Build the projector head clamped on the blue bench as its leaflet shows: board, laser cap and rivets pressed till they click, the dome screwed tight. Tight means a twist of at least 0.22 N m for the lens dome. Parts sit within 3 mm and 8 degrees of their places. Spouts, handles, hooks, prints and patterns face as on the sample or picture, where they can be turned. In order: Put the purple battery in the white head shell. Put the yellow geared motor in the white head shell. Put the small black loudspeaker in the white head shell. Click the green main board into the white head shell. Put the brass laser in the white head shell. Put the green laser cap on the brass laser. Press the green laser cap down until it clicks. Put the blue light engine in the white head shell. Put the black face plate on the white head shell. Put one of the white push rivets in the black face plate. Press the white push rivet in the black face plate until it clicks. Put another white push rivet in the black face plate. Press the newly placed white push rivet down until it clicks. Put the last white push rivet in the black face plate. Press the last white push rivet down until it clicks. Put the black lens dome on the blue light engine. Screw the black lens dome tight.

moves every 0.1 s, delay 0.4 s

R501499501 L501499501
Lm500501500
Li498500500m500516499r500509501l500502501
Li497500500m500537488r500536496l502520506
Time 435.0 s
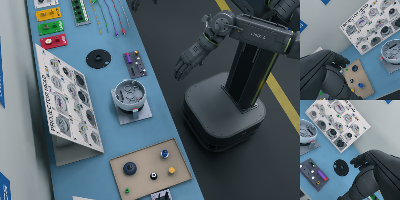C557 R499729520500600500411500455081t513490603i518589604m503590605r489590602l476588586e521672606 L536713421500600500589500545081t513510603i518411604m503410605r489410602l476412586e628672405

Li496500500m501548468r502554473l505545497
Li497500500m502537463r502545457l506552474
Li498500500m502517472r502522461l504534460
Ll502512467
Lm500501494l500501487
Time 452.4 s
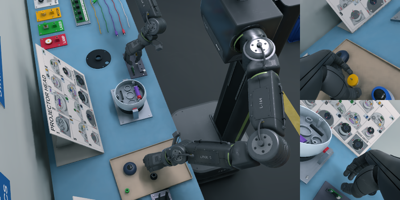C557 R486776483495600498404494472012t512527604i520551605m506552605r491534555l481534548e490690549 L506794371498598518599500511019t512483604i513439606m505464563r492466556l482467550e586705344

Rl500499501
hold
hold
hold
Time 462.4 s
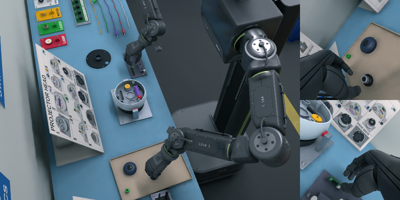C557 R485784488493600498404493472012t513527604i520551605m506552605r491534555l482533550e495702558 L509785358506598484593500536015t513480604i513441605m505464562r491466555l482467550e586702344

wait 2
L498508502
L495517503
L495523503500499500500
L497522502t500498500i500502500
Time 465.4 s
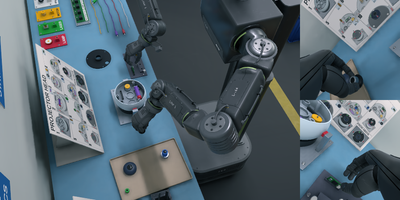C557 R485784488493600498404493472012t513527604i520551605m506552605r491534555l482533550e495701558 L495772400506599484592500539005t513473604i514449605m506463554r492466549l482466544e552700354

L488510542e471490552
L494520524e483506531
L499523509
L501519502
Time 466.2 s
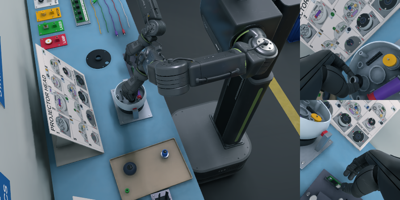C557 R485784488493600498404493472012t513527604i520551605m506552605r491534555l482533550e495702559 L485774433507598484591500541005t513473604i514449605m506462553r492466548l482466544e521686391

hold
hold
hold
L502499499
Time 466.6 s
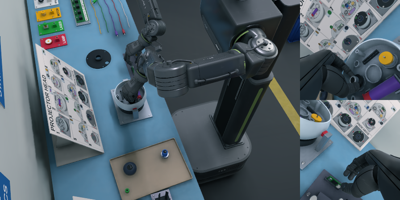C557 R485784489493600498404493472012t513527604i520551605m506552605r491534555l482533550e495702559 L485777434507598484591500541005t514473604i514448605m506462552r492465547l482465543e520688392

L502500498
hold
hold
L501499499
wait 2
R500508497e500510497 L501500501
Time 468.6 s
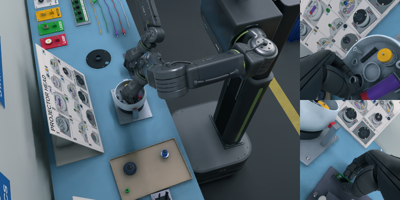C557 R484792487493600498404493472012t513527604i520551605m506552605r491534555l482533550e496711558 L485779433506599484591501541005t514473604i514449605m506462552r492465547l482465543e520690392

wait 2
Rt500505500i500496500m500495500 Lt502487496i501511497r500499500
Lt502486495i501512496
Rt500505500i500496500m499494500 Li501513496
Rt500505500i500496500m499494500 Lt502486495i502514495
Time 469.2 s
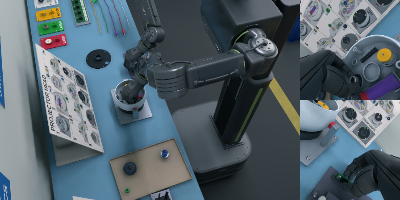C557 R484792487493600498404493472012t513527604i520551605m506552605r491534555l482533550e496711558 L485779433506599484591501541005t514473604i514449605m506462552r492465547l482465543e520690392

Rt500504500i500496500m500495500
Rt500501500i500495500m500499499
Rt500503499i500499500m500497499
Rt501510496i499498498m499495497r500500499l501500499 Lt500487496
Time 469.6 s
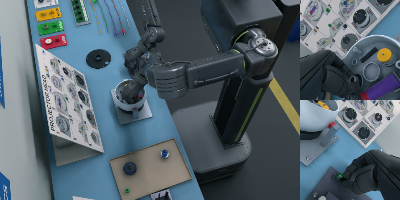C557 R484792487493600498404493472003t513531605i520548605m505546606r491534555l482533550e496711558 L485779433506599484591501541004t515472604i513448605m506462552r492464547l482465543e520690392

Rt501516494i499496497m499493496r500500497l501500498
Rt502517493i499494497m499492495
Rt502515494l501500498 Lt500493498i501507498
Ri498494498r500500498l500500498 Lt501500500i500499500
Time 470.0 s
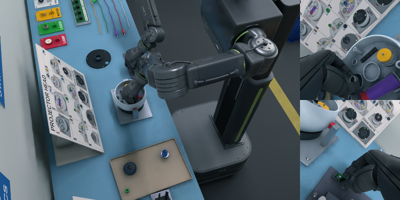C557 R484792487493600498404493472001t513532605i520545606m505545606r491534555l482533550e496711558 L485779433506599484591501541004t515472604i513448605m506463552r492464547l482465543e520690392

Rr500500498 Lt501501500
Rr500500498l500500498 Lt500501500i500498500
R501493499 L501493500t500502500i500498500
R501481498r500500498l500501498 L501482500
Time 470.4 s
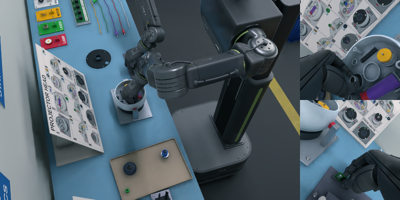C557 R484792487493600498404493472000t513534604i520545605m504545605r492534553l483533548e496711558 L485779433506599484591501541005t515472604i513448605m506463552r492464547l482465543e520690392

R500466492 L501474494t500502500i500498500
R497452482e492476492 L501473483501502501500t499503500m500501504r500500502l500501501e511473485
R494447467t501514494i499493497r500501498l500501499e485473477 L501479465501507501500m500502506r500501503l501502503e520473471
R491449452501500500500e479472460 L501487447502515501500t498502500i500499500m500501507r500502506l501503504e536481447
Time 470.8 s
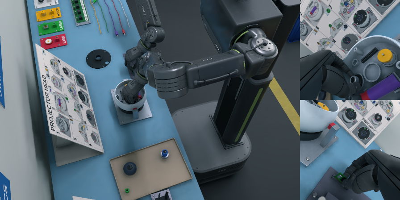C557 R484791487493600498404493472000t513534604i519545605m504544605r492533551l482533545e496711558 L485778433506599484591501541008t515475604i513445605m506462552r492464547l482465543e520689391

R489458440e476465441 L501494434504522500500m500500503l500501505e555504425
R487467432e479455425 L502500427505526500500m500500502r499500503e571523418
R486479430e486459421 L502504424504528501500t499501500m500500502r500500502e580533426
R486493432e493479427 L502507423504528501500r500500502l500500501e581534442
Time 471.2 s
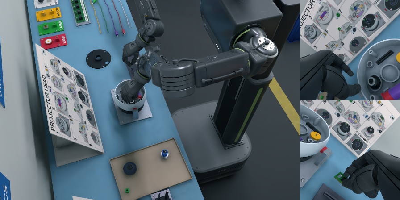C557 R482775479493600498404493472000t513534604i519545605m504544605r492534548l482534544e494704556 L485770426505599485593501536011t514477604i513443605m506464557r492465549l482466544e524681386

R489507445e498501443 L502509426504528500500l501500501e570527459
R493519466e499515463 L501510429504527500500m500500502e554519476
R496524484e500519479 L500510434503526500500e534510487
R498522496 L499510440503523501500m499499501l500500501e520510494
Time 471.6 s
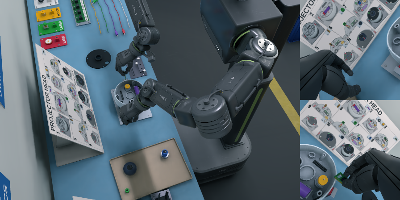C557 R477765456493600499404493472000t513534604i520545605m504544605r492534548l482535544e486690533 L484770400501599489600500505012t513478604i513443605m506464560r492466554l482467548e546686359

R499517500 L498509444502521501500e514522497
R501512501 L498511444502521500500
L500515441503524499500
L500517446503523500500
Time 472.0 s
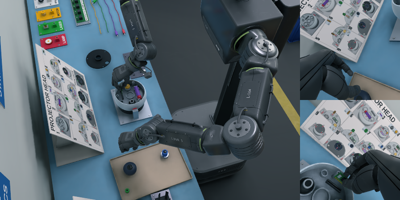C557 R474771443493600499404493472000t513534604i520545605m504544605r492534548l482535544e485692517 L484774375500600495596498473012t513479604i513443605m506464562r492466555l482467549e567694348

L500518456503518501500
Rt501514495m500493497r500501499l500500499 L500516470501511501500
L501515481500505500500
L501511490
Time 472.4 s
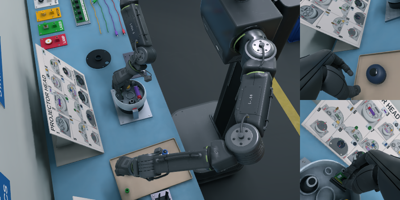C557 R474775443493600499404493472000t513534604i520545605m504544605r492534548l482535544e485695515 L483779354501600498586498449013t513479604i513443605m505463562r492466555l482467550e570703347

hold
hold
hold
hold
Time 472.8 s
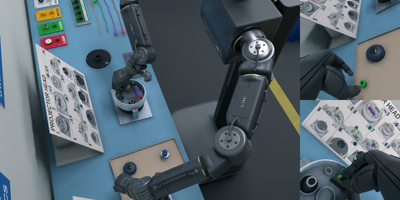C557 R474775443493600498404493472000t513534604i520545605m505544605r492535547l481535543e485696516 L483785343500600501578500438013t513479604i513443605m505463562r492466555l482467550e564711350

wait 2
R500500502 L500498502
L500498503
hold
R501499502
hold
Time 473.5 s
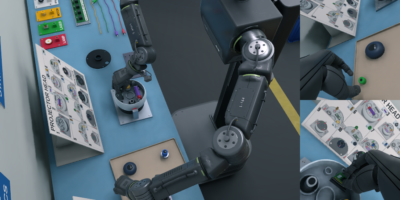C557 R474775443493600498404493472000t513534604i520545605m505544606r492535547l481535543e485696516 L483786342500600500578500438013t513479604i513443605m505463562r492466555l482467550e563713351

hold
hold
R500501503495498500500
R501502504491495500500
R501504505492495499500
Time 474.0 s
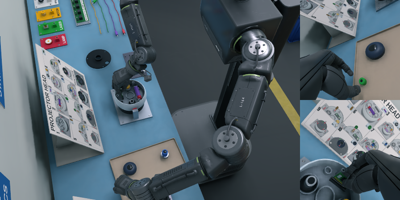C557 R474775443493600498404493472000t513534604i520545605m505544606r492535547l481535543e485696516 L483786343500600500578500438013t513479604i513443605m505463562r492466555l482467550e563712351

R501504504
R500503503
hold
R501501500505500502500
R502501499509500503500e501494480
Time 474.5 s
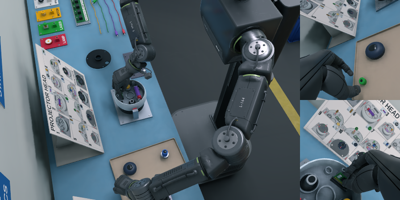C557 R474776444494599491406491469000t513534604i520545605m505544606r492535547l481535543e485697521 L483786343500600500578500438013t513479604i513443605m505463562r492466555l482467550e563712351

R502501498509501503500
R501501499
R501501500502500501500
hold
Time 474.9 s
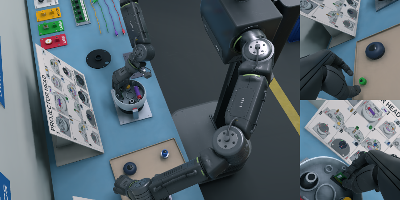C557 R474777444494599491406491468000t513534604i520545605m505544606r492535547l481535543e485698521 L483786343500600500578500438013t513479604i513443605m505463562r492466555l482467550e563712351

hold
hold
hold
R501501501
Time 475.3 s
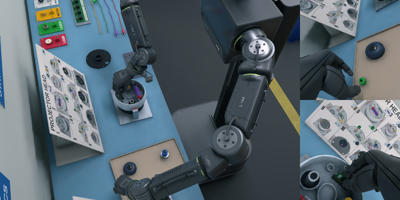C557 R474777443491600499406492467000t513534604i520545605m505544606r492535547l481535543e485696516 L483786343500600500578500438013t513479604i513443605m505463562r492466555l482467550e562712351

R501504501
R500505501
R500506502
hold
R501505501
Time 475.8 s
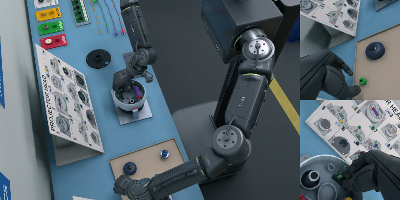C557 R474778443491600500406491467000t513534604i520545605m505544606r492535547l481535543e485697515 L483786343500600500578500438013t513479604i513443605m505463562r492466555l482467550e562712351

hold
hold
R501503502t500507498i499497499m500496499
R501501502t501500500i500500501m500500501
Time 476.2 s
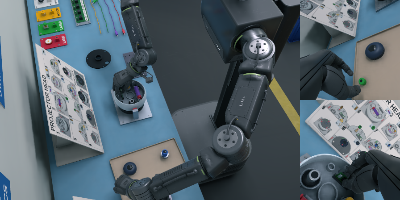C557 R474778443490600499406491467000t512534604i519545605m505544605r492535547l481535543e485697515 L483786343500600500578500438013t513479604i513443605m505463562r492466555l482467550e562712351

R501500501t500499500i500501500m500501500
R501498501t500498500i500501500m500502500
R501493501t500498500i500502499m500503499
R501487502t500498500i500502500
R501482501m500502500
R501480501m500503500r500500501l500500501e500486503
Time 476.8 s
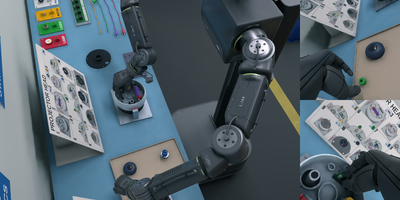C557 R474778443491600499406491467000t512532605i519546606m505545606r492535547l481535543e485697515 L483786343500600500578500438013t513479604i513443605m505463562r492466555l482467550e562712351

R501485501m500502500r500499503l500499502e500489501
Ri500501500r500499506l501498505e500493501
Rl501499503
hold
